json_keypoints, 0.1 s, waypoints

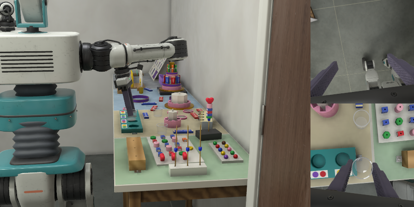R 315 -365 111, -5 -20 -98, -97 23 1, 49. L 406 172 312, 0 0 -100, 0 -100 0, 128. Base. Camera -1308 -261 556, 96 -13 -24, -13 -99 0
{"right": {"points": [321.6, -341.2, 228.0, 348.9, -373.0, 110.3, 281.4, -357.3, 110.8]}, "left": {"points": [405.9, 171.9, 431.6, 406.2, 97.8, 311.7, 405.8, 245.8, 311.6]}, "base": [0.0, 0.0, 0.000]}

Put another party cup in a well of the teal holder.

{"right": {"points": [370.9, -354.8, 214.2, 403.2, -381.0, 96.9, 337.3, -377.8, 96.6]}, "left": {"points": [406.0, 171.9, 431.6, 406.2, 97.8, 311.7, 405.9, 245.8, 311.6]}, "base": [-0.3, 0.0, 0.000]}
